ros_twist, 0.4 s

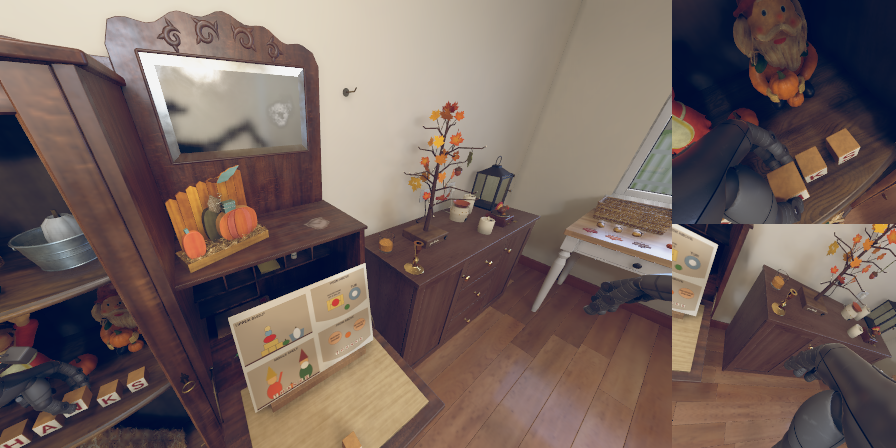R 312 -396 466, 0 0 -100, 99 14 0, 96, tips 15 -12 123, 21 106 124, 4 106 125, -13 107 122, -28 104 102. L 307 591 191, 5 -36 -93, -82 -55 17, 30, tips 15 -25 124, 23 -70 125, 6 -70 125, -10 -42 56, -22 -42 51. Base. Camera 83 7 746, 89 6 -45, 7 -100 0

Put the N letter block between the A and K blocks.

right_twist: {linear: {x: 0.000, y: 0.000, z: 0.000}, angular: {x: 0.00, y: 0.00, z: 0.00}}
right_gripper: {position: 0.096}
right_thumb: {thumb_x: 0.000, thumb_y: 0.000, thumb_z: 0.000}
right_index: {index_x: 0.000, index_y: 0.000, index_z: 0.000}
right_middle: {middle_x: 0.000, middle_y: 0.000, middle_z: 0.000}
right_ring: {ring_x: 0.000, ring_y: 0.000, ring_z: 0.000}
right_little: {little_x: 0.000, little_y: 0.000, little_z: 0.000}
left_twist: {linear: {x: 0.014, y: 0.044, z: -0.077}, angular: {x: 0.01, y: -0.05, z: 0.02}}
left_gripper: {position: 0.015}
left_thumb: {thumb_x: 0.000, thumb_y: 0.000, thumb_z: 0.000}
left_index: {index_x: 0.000, index_y: 0.000, index_z: 0.000}
left_middle: {middle_x: 0.000, middle_y: 0.000, middle_z: 0.000}
left_ring: {ring_x: 0.000, ring_y: 0.000, ring_z: 0.000}
left_little: {little_x: 0.000, little_y: 0.000, little_z: 0.000}
cmd_vel: {linear: {x: 0.000, y: 0.000}, angular: {z: 0.000}}
